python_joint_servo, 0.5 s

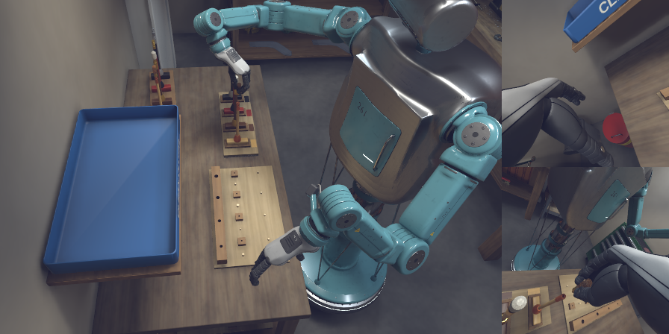R joints 50 67 -34 96 113 -106 -86, 363 -362 287, 0 0 -100, -44 90 0, 4, tips 15 38 124, 24 56 125, 6 58 125. L joints 43 17 -10 108 18 -106 15, 537 247 292, 0 0 -100, -100 0 0, 96, tips 15 12 123, 21 -106 124, 4 -106 125. Torso joints 395. Base. Camera 782 552 1104, -30 -56 -77, -90 43 4
right.servo_j([0.864, 1.161, -0.600, 1.669, 1.977, -1.852, -1.509])
right.gripper.move(0.004)
right.move_thumb(0.015, 0.038, 0.124)
right.move_index(0.024, 0.056, 0.125)
right.move_middle(0.006, 0.058, 0.125)
left.servo_j([0.744, 0.296, -0.175, 1.877, 0.309, -1.847, 0.258])
left.gripper.move(0.096)
left.move_thumb(0.015, 0.012, 0.123)
left.move_index(0.021, -0.106, 0.124)
left.move_middle(0.004, -0.106, 0.125)
torso.move(0.395)
base.move(0.000, 0.000, 0.000)

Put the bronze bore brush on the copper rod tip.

right.servo_j([0.836, 1.142, -0.618, 1.582, 2.003, -1.851, -1.586])
right.gripper.move(0.000)
right.move_thumb(0.016, 0.052, 0.120)
right.move_index(0.023, 0.050, 0.123)
right.move_middle(0.006, 0.051, 0.122)
